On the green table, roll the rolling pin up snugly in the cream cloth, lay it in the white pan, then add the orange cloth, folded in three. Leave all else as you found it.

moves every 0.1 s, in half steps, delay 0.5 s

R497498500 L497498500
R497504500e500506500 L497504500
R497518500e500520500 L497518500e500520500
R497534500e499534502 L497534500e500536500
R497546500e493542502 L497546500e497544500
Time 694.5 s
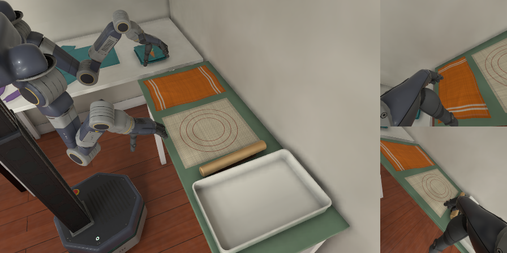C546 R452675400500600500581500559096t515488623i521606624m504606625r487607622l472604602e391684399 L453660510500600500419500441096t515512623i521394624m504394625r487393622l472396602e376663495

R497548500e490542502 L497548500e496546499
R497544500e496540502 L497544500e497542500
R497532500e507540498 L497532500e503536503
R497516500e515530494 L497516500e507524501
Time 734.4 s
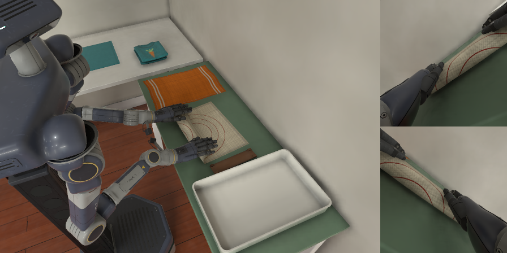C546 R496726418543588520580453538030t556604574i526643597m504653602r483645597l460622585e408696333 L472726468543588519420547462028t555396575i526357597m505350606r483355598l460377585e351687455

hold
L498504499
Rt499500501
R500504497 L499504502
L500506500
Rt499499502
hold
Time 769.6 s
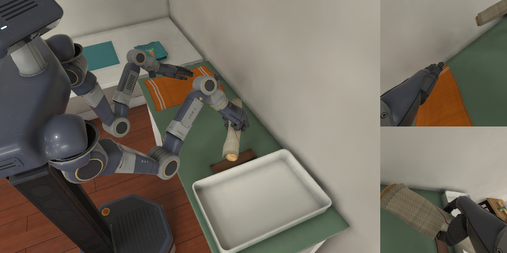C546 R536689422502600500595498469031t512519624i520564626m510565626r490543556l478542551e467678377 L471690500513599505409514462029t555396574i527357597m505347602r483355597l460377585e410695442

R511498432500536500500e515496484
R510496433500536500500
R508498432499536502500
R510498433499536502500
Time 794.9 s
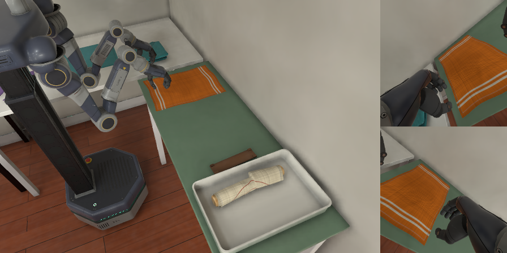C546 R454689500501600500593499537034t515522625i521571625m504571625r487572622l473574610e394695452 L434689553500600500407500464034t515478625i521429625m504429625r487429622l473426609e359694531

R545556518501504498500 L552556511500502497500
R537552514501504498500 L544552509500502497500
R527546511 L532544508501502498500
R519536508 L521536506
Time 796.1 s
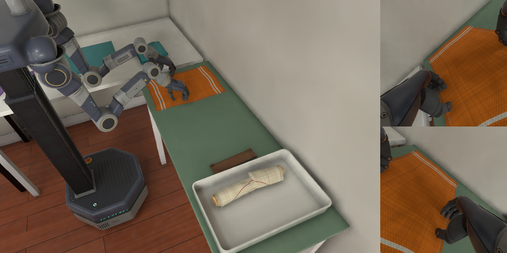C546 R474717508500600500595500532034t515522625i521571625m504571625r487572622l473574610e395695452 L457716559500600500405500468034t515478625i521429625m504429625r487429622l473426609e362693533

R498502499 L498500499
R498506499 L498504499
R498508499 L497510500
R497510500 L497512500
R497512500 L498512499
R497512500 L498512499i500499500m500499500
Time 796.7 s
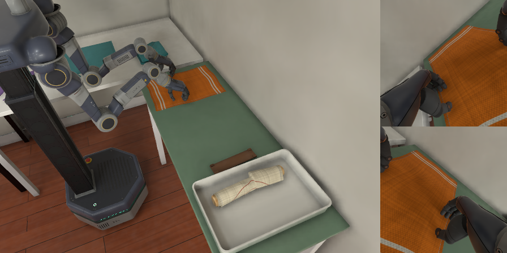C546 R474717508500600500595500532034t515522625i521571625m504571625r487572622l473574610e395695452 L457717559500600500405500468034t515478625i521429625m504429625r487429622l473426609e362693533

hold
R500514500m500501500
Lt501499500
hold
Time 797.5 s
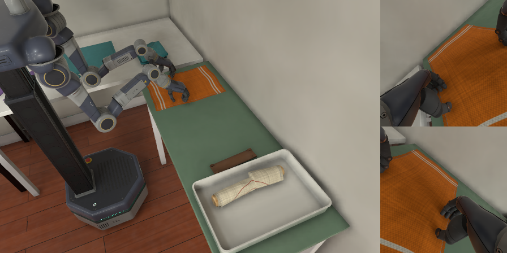C546 R474718508500600500595500532034t515521624i521571625m504571625r487572622l473574610e394695451 L457718558500600500405500468034t514478625i521429625m504429625r487429622l473426609e361694533

Rt500506500i500495500m500495500r500495500l500495500 L499506502t501494500i500505500m500505500r500505500l500505500
R497506497i500495500r500495500l500495500 L499504502t501494500i500505500r500505500l500505500
R497506497t500506500i500495500m500495500r500495500l500495500 Lt500494500i500505500m500505500r500505500l500505500
Rt500506500i500495500m500495500r500495500l500494500 Lt500494499i500505500m500505500r500505500l500505500
Rt500506500i500495500m500495500r500495500l500494500 L498504499t500493499i500506500m500505500r500505500l500505500
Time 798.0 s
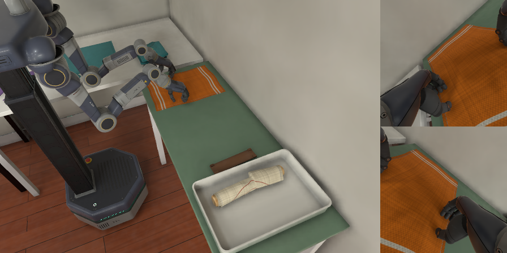C546 R474718508500600500595500532030t515523625i521568625m504568625r487568622l473570610e394695451 L457718558500600500405500468029t514476625i521432625m504432625r487433622l473430609e361694533

Rt500507500i500495500m500495500r500495500l500494500 Li500506500m500505500r500505500l500505500
R498506499t500507499i500495500m500495500r500494500l500494500 Lt500496500i500507500m500505500r500505500l500506500
Rt500507499i500495500m500495500r500494500l500494500 Lt500496500i500507499m500505500r500506500l500506500
Rt501507499i500494500m500495500r500494500l500494500 Lt500496500i500507499m500505500r500506500l500506500
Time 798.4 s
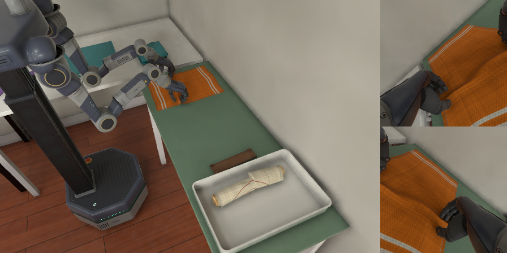C546 R474718508500600500595500532020t515527625i521562625m504562625r487562622l472565610e394695451 L457718559500600500405500468019t515471625i521437626m504438625r487439622l472436609e361694533

Ri500494500m500495500r500494500l500494499 Lt500496500i500506499m500505500r500506500l500506500
Rt500505500i500494499m500495500r500495500l500495499 Lt500495500i500505499m500505500r500505500l500506500
R496508499t500506500i500494499m500494500 L496506499t500494500i500506499m500505500
Rt501510497i500494498m500497498 Lt500491497m500502499
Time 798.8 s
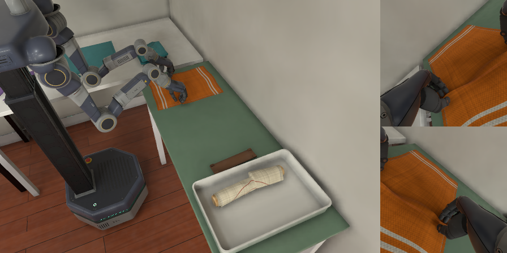C546 R474718508500600500595500532008t515534625i521556626m504556625r487555622l472557610e394695451 L457718559501600500405501468006t515465624i521444626m504444625r487445622l472443609e361694533

Rt503528488i498484493m501491495 Lt502473489i498516494m501508496
Rt506543477i497476488m502487493 Lt505459477i497525488m501513493
Rt506546473i495475487m501487493 Lt506456473i497527486m501514492
Ri494478488 L499506502m500513493
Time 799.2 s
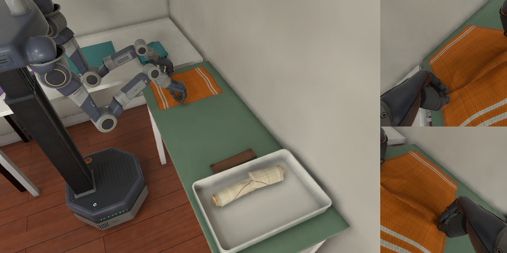C546 R474718508500600501595499532001t515535625i521552626m504552626r487548622l472550609e394695451 L457718559500600500405501468000t515463625i521447626m504449626r487452622l472450610e361694533

Ri495477487
Ri496476487m501487493 Lt506458474
hold
R498504496 L499502502t506458474
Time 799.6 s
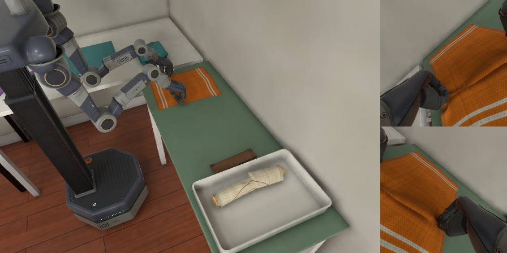C546 R474718509500600501595499532000t514540624i523547625m502548624r487547622l472549609e394695451 L457718558500600500405501468000t515460624i521449626m506451625r487453622l472451610e361694533

R498496496 L499494502
R498482499 L497480503
R499460502 L496458505m501513493
R496438505498500499500 L494438511
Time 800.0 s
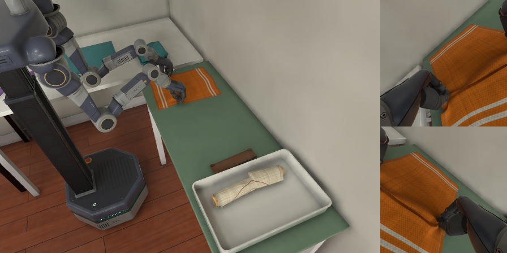C546 R474718509500600501595499532000t514542624i522548625m504549625r487547622l472549609e394695451 L457718558500600500405500468000t515459624i522449626m504452625r487453622l472451610e361694533

R492424514497500500500m503486493 L489424520
R490416522 L490414528500502500500
R486410527500504500500 L492408535499506502500
R480408528502512501500 L497406539502510501500
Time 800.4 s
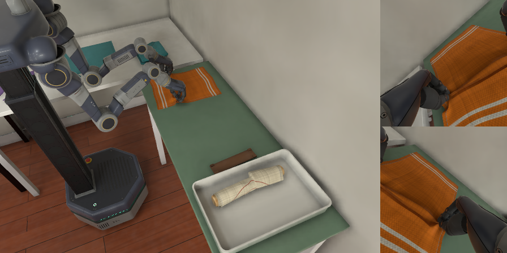C546 R474716509500600500595500532000t513542624i521548625m502549625r487547622l472549609e395695452 L457715559500600500405500468000t515459624i522449626m504451625r487453622l472451610e362693533

R470406527502520501500 L501408540504518501500
R463406527503526500500 L509408540504524501500
R460408527504528501500 L513408538504528501500
R462416526504528501500t508541475 L512414536504530501500
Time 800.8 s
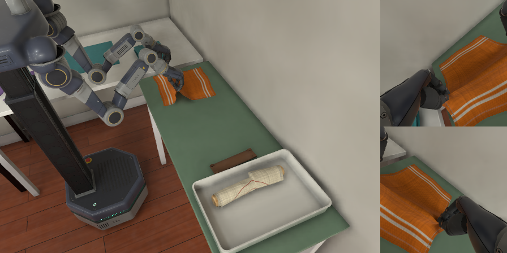C546 R472699512500600499595500532000t513542624i522548625m504549626r487547622l472549609e402692456 L455698563500600500405500469000t515458624i522449626m504452625r487453622l472451610e369690533

R470428522503526500500e508460563 L512426530504526501500
R474438520503522500500e463466588 L510438523503522500500
R472440519503520500500e430462606 L509440520503520500500
R464432525503524500500e419444610 L511428524506524499500
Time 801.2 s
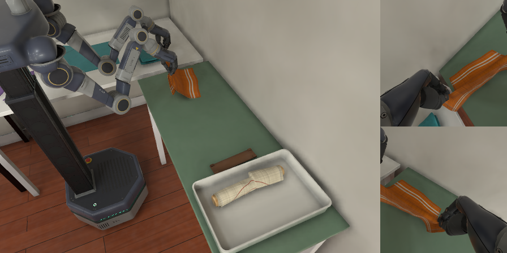C546 R465678519500600502599500516000t513543624i522548625m504549626r487547622l472549609e410685467 L457678571500600502401500483000t515458624i522449626m504452625r487453622l472451610e383682538

R459420531503528500500e422426604 L514416527506530499500
R457418535503530500500e427416588 L516414528504532498500
R458424536503532497500e435416568 L517422527504532498500
R459440539503534497500e439426551 L517438524505534497500
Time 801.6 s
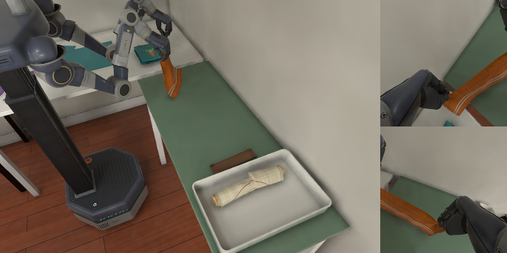C546 R459663524500600505600500498000t513543624i522548625m504549626r487547622l472549609e409676483 L460663577500600505400500502000t515458624i522449626m504452625r487453622l472451610e394670546

R457458540503536497500e443438536 L515456523505534497500
R459478541504534495500e450452524 L514476521505532497500
R463490540505530497500m502485491e456462516 L512492517505530497500
R472498529504522498500e468472511 L510498510504524498500
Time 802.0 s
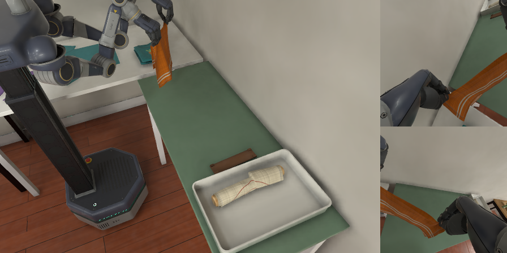C546 R450646532501600508597501477000t514544624i522549625m504549626r487547622l472549609e391661505 L463646583502600508403500524000t515458624i522449626m504451625r487453622l472451610e402654554

R482500516501514498500e482480506 L508498506501514498500t507460475
R492500504 L504498501501506498500
Li496527486
hold
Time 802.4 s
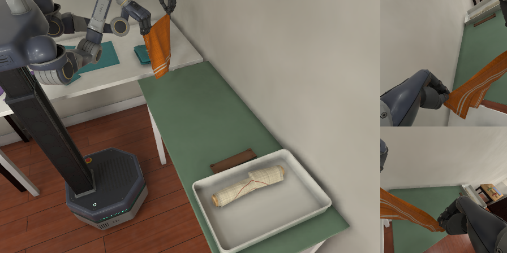C546 R441638542506599510588500453000t514544624i522549625m504549626r487547622l472549609e378647513 L466638589505599511412500547000t515457623i522449626m504451626r487453622l472451610e404642562

hold
hold
Rt507539475 B501498499
B503492496
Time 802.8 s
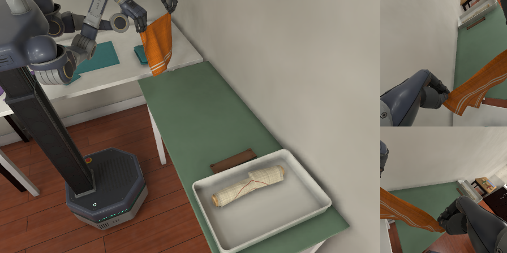C546 R438638546507599511584500445000t514544623i522549625m503549626r487547622l472549609e373642515 L468638590507599511417500555000t514455623i522448626m504450627r487453622l472451610e404638565

B506486492
B508480488
B511473485
B513467482
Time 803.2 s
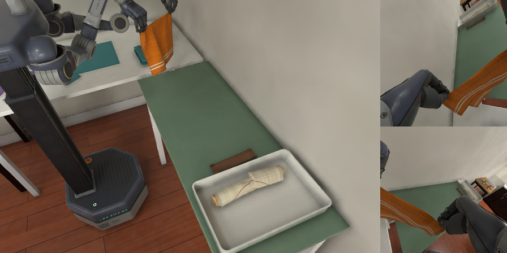C546 R438638546507599511584500445000t514545623i522550625m503549626r487547622l472549609e373642515 L468638590507599511417500555000t514455623i522448626m504450627r487453622l472451610e404639565

B515462478
B516457475
B518453473
Lm501516491 B520449471
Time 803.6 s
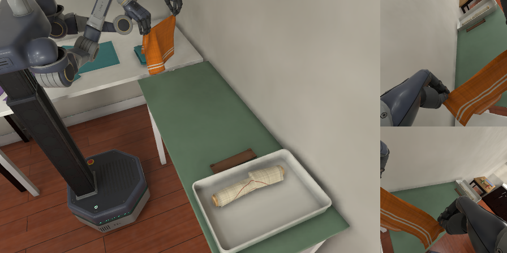C546 R445638538508599510582500443000t514545623i522550625m503549626r487547622l472549609e378642510 L476638581507599511418500558000t514455623i522448626m504450627r487453622l472451610e410639559

B522445469
B523441467
B523438465
B524436463
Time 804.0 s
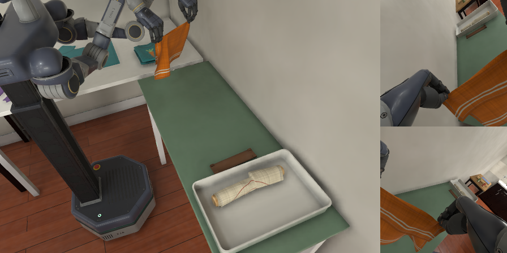C546 R461638515508599510578500437000t514545623i522550626m503549626r487547622l472549609e391642493 L495638557508599510422500563000t514454623i522448626m504449627r487453622l472451610e427639540

B524435462
B525434462
B525433463
B525434463
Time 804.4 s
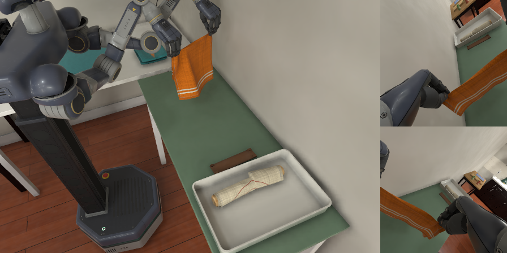C546 R482638483509599509571500430000t514545623i522550626m503549626r487547622l472549609e409642469 L520638521509599510429500570000t514454623i522448626m505449627r487453622l472451610e449639512

Lt507463476 B524435463
B524436464
L497498500 B523438465
B522442467
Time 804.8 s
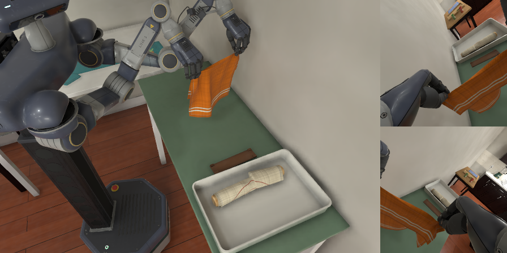C546 R501638442510599508563500422000t514545623i522550626m503549626r487547622l472549609e427642437 L543638475510599509438500578000t514454623i522448626m505449628r487453622l472451610e472639475

B521445469
B520449471
B518453473
B516458476
